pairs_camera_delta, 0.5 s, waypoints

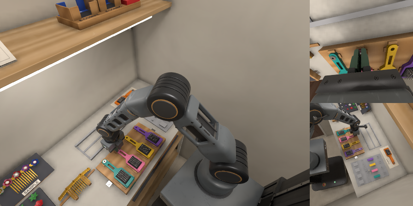R -192 220 759, -2 68 73, 56 -60 57, 5. Base. Camera 759, 1 -68 -73

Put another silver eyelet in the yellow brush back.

position x=+23 y=-42 z=-1 rotation rx=+0.0 ry=+4.5 rz=+4.7 grip=+20 | base forward=+0 left=+0 turn_left=+0.0
